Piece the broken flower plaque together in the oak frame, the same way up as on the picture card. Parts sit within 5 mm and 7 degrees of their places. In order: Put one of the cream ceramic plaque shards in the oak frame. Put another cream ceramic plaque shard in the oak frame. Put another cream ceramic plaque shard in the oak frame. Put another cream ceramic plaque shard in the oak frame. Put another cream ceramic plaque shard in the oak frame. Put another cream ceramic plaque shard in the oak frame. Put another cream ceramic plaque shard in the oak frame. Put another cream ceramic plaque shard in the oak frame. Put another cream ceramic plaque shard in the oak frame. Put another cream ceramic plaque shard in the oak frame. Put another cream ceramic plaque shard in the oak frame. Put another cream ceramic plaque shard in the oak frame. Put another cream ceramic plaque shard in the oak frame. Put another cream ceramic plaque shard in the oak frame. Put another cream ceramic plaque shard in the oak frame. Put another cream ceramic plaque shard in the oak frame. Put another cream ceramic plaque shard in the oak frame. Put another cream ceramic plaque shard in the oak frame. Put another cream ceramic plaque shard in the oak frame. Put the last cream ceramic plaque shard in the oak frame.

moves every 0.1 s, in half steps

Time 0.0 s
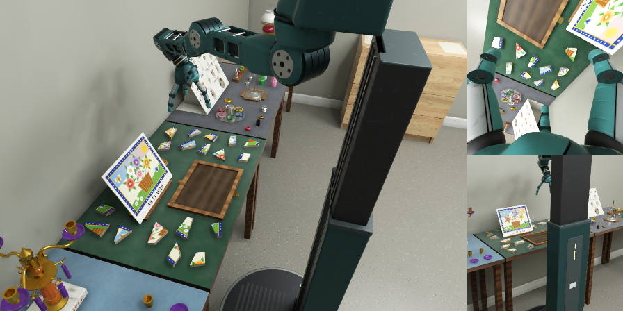C538 R456654534500600500404500528148t500416653i573542653m427542653e480576491

hold
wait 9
R500502500
R502508501
R505518503500498500500
R510532507500496500500
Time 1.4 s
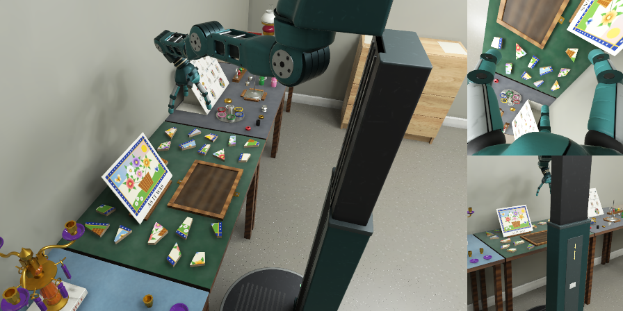C538 R457656534500600500404500527148t500416653i573542653m427542653e480578491

R515544510501496503500
R521558506499494502500e519558498
R528566507501494503500e522572496
R535576502502492501500e529594488
R541580498502492501500e534594481
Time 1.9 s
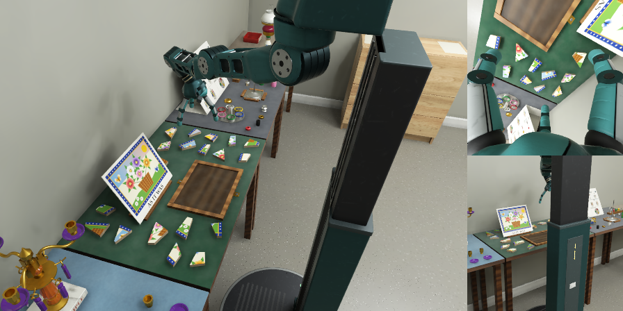C538 R464673536499600500402499522148t500416653i573542653m427542653e486595489

R549586491500490500500
R555586485502490501500
R561584477501490503500
R568580467500490500500
R572572460500490500500
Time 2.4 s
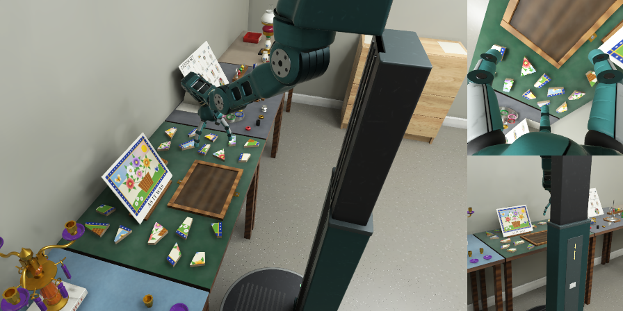C538 R477692531498600500401498514148t500416653i573542653m427542653e498621480

R574566455501492498500
R573558449501492498500
R569548447501492498500
R565538447500492500500
R559530449501494498500
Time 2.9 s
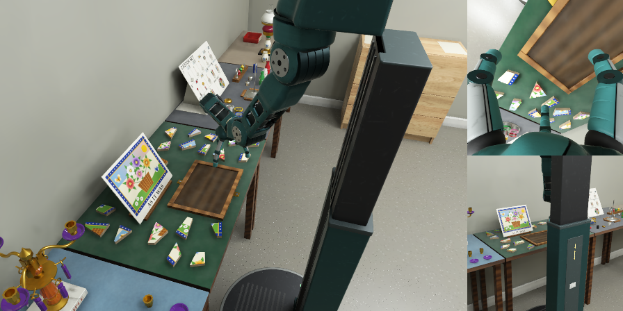C538 R497707517499600500400499506148t500416653i573542653m427542653e513640464

R553524453501494498500
R543516459
R534512468499496497500
R522508478
R512504486
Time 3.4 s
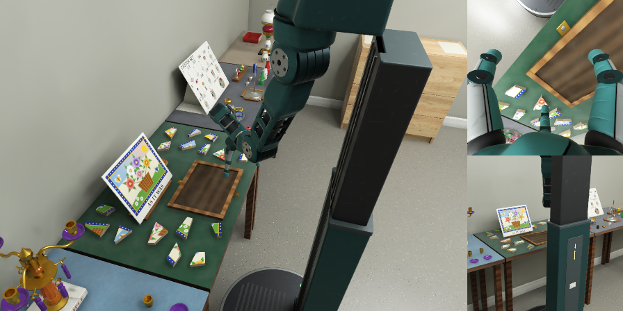C538 R506710509500600500400500502148t500416653i573542653m427542653e521646452

R504500496500500500500
hold
hold
hold
B500500497
B500500490
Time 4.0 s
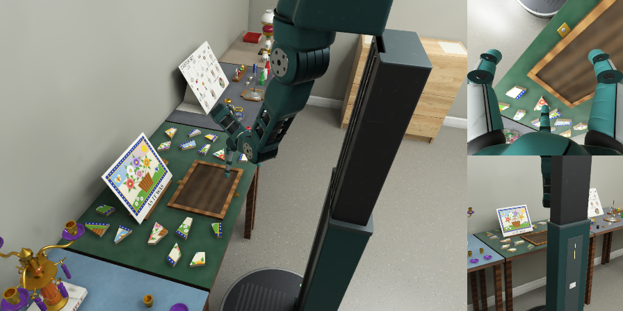C538 R507710508500600500400500502148t500416653i573542653m427542653e521647451

B500500479
B500500467
R502500501 B500500457
B500500448
B500500440
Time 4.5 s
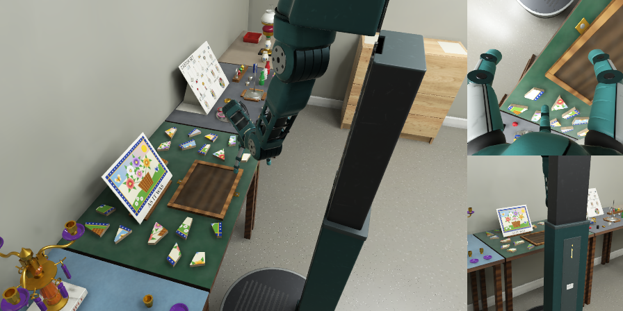C538 R520710514500600500401500517148t500416653i573542653m427542653e525647455

B500500432
B500500426
R502500501 B500500421
B500500418
B500500415
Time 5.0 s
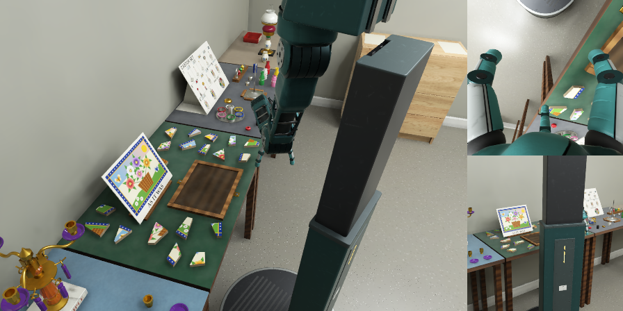C538 R546710520500600500410500543148t500416653i573542653m427542653e535647462

B500500414
B500500415
B500500418
B500500421
B500500426
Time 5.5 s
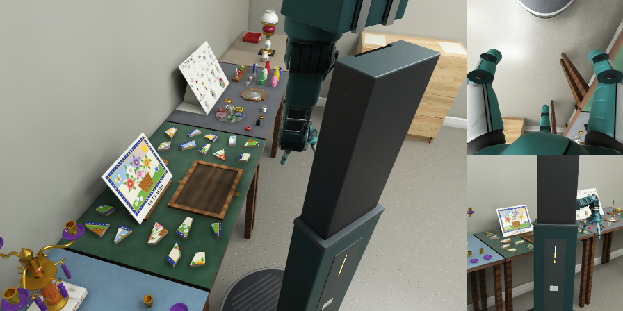C538 R576710518500600500426500567148t500416653i573542653m427542653e548647466

B500500433
R498500499 B500500441
B500500449
B500500458
B500500468
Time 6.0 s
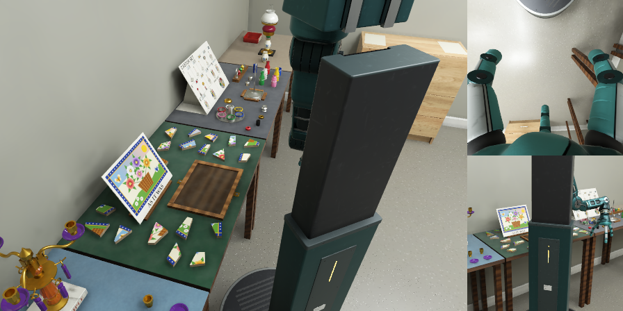C538 R593710513500600500439500579148t500416653i573542653m427542653e557647466

B500500479
hold
R497500501 B501500498
B504500501
B507500501
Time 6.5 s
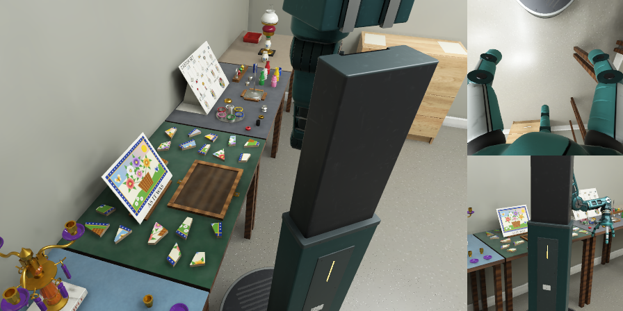C538 R595710512500600500442500581148t500416653i573542653m427542653e559647466

B508500501
B506500500
hold
hold
hold
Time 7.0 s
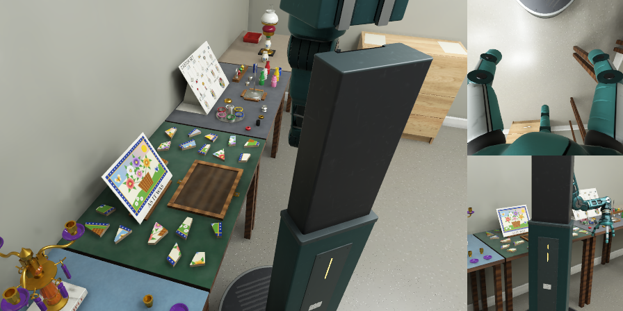C538 R595710514500600500442500581148t500416653i573542653m427542653e558647468

hold
hold
hold
hold
hold
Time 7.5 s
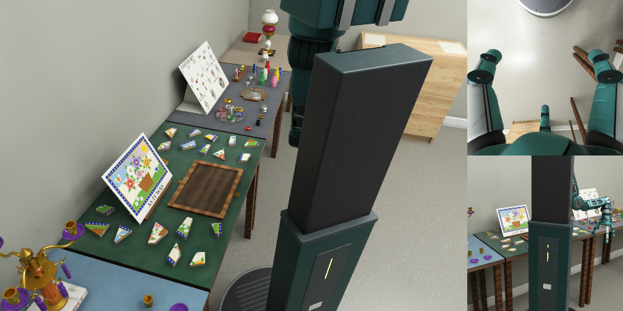C538 R595710514500600500442500581148t500416653i573542653m427542653e558647468

hold
hold
hold
hold
hold
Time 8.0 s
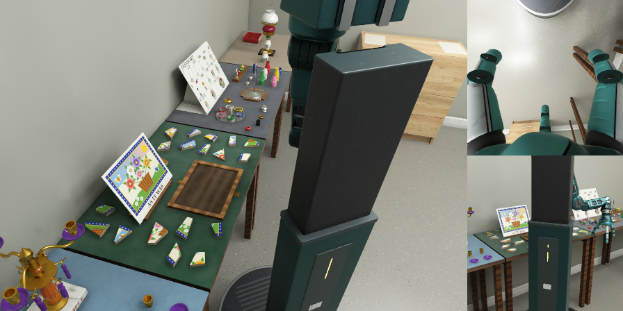C538 R595710514500600500442500581148t500416653i573542653m427542653e558647468

hold
hold
hold
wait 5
R492500485t500503500i498499500m502499500
R484500465t500508500i493496500m507496500
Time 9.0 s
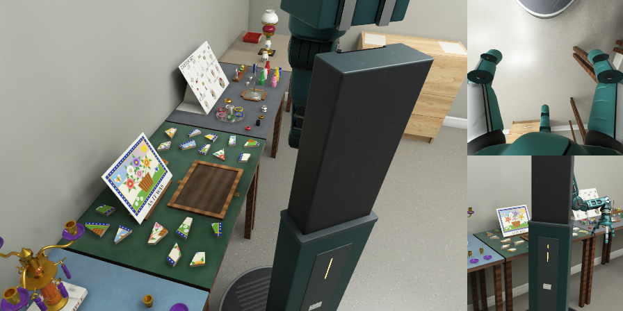C538 R594710512500600500442500581148t500418653i571541653m429541653e558647467

R470504431t500512500i490494500m510494500
R458510405t500510500i490495500m510494500
R454518396t500508500i491495500m509495500
R457520407t500505500i491495500m509495500
R470520435t500505500i491495500m509495500
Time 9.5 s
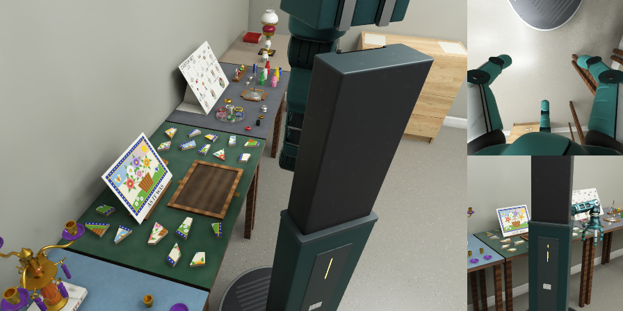C538 R585713492500600500442500581118t500431653i558533653m442533653e548652446

R481514461t500506500i491495500m509495500
R492508485t500507500i491495500m509495500
Rt500508500i490494500m510494500
Rt500508500i490494500m510494500
R500500500t500508500i490494498m510494498
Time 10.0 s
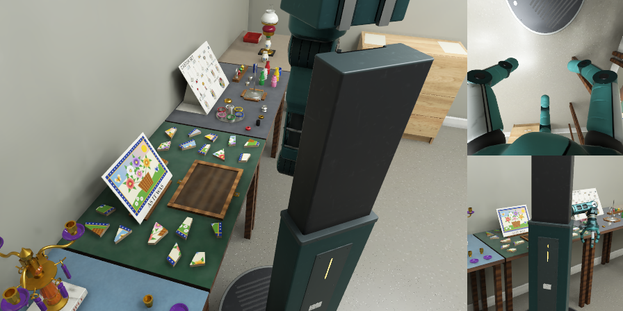C538 R582715487500600500442500581087t500443653i542524653m458524653e546652441

Rt500508499i490494492m510494492
Rt500508500i490494488m510494488
Rt500510499i490494486m510494486
Rt500512493i496498493m504498493
Rt500512489i497498495m503498495
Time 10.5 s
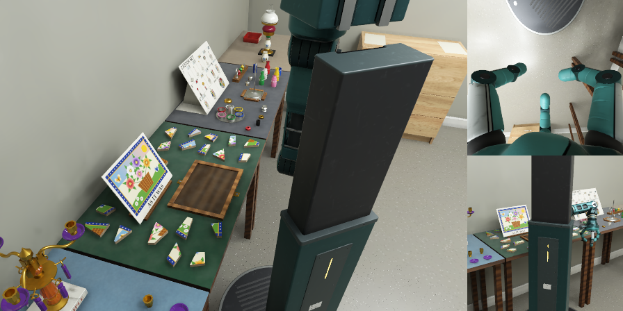C538 R582715487500600500442500581054t500459649i529516638m472516638e546652441

Rt500511486
Rt500508495i496498497m504498497
Rt500507501i490494494m510494494
Rt500498502i501500500m499500500 B500500499
Rt500499496 B500500491
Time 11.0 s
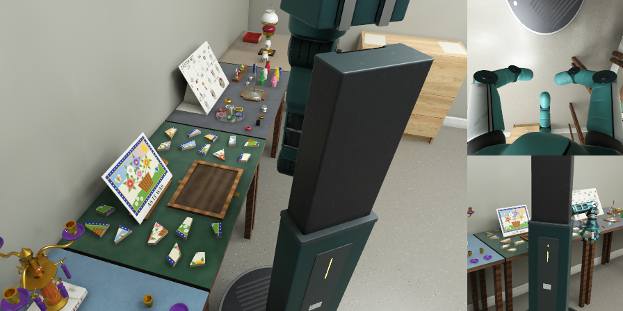C538 R582715487500600500442500581040t500468642i523513634m477513634e546652441

B500500474
Rt500501496 B500500455
R503500499 B500500441
B500500436
B500500438
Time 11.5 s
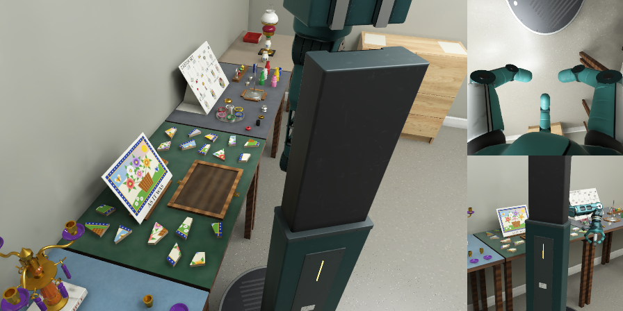C538 R593715481500600500457500590047t500468637i527516636m473516636e549652442

B500500449
B500500466
B501500486
R497500501 B510500498
B526500502
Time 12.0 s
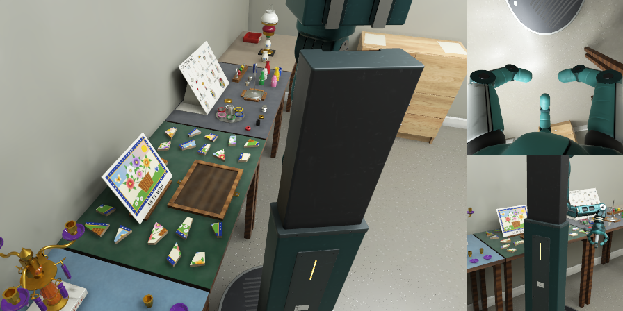C538 R598715479500600500465500594047t500468637i527516636m473516636e551652443

B542500501
B552500500
B555500500
B552500500
B542500500
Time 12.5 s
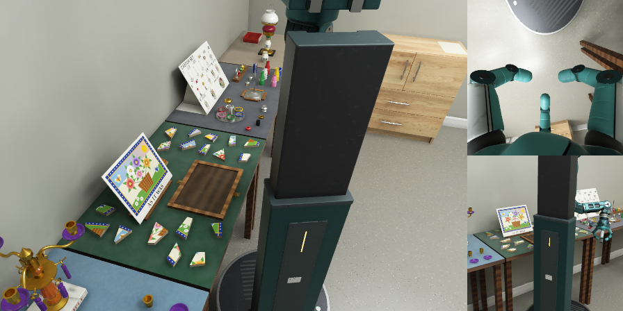C538 R595715504500600499465501594047t500468637i527516636m473516636e548652468

B527500500
hold
B501500504
B499500510
B501500518
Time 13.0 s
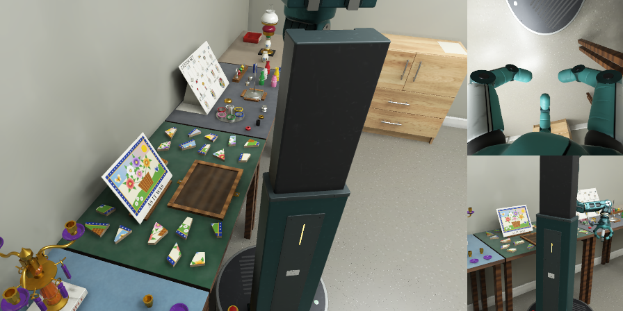C538 R594715510500600500463500593047t500468637i527516636m473516636e547652475

B503500524
B504500530
B505500536
B506500542
B506500547
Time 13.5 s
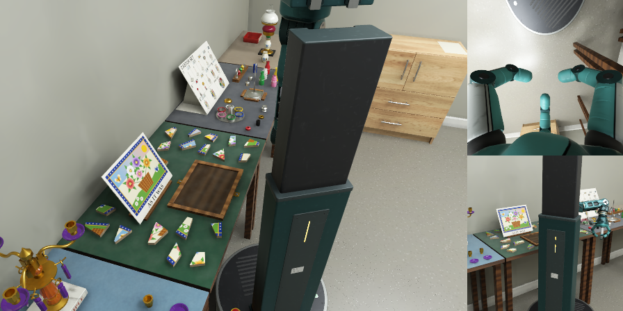C538 R586715518500600500452500588047t500468637i527516636m473516636e545652476

B507500552
R499500502 B507500558
B508501563
B508501568
B509501571
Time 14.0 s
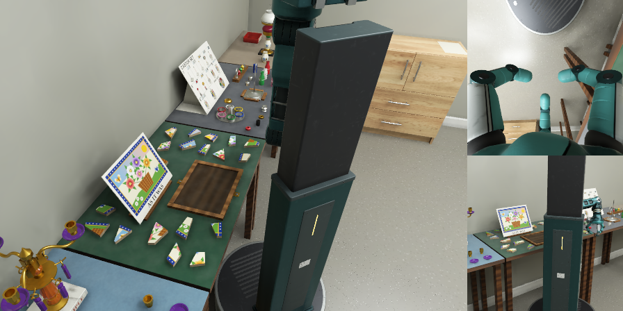C538 R571715528500600500434500575047t500468637i527516636m473516636e540652478

B510501574
B510501578
B511501582
B511501584
R498500499 B511501587
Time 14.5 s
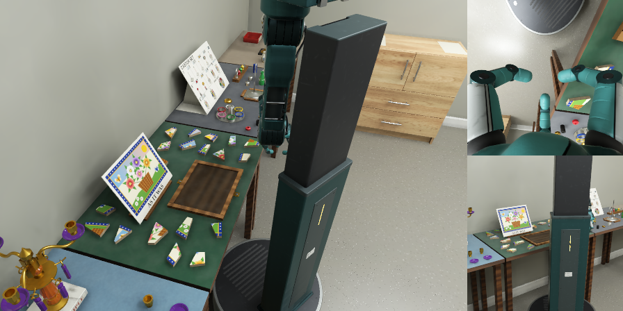C538 R548715536500600500416500554047t500468637i527516636m473516636e533652480

R498500499500498500500 B511501588
B511501590
B512501590
B512501591
B512501591
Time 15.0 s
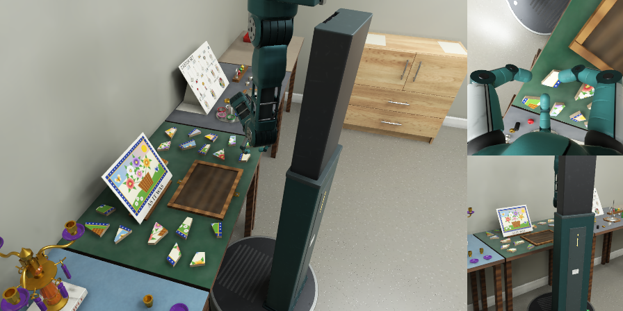C538 R521715537500600500403500523047t500468637i527516636m473516636e524652478

B511501591
B511501590
B511501588
B511501586
B511501584
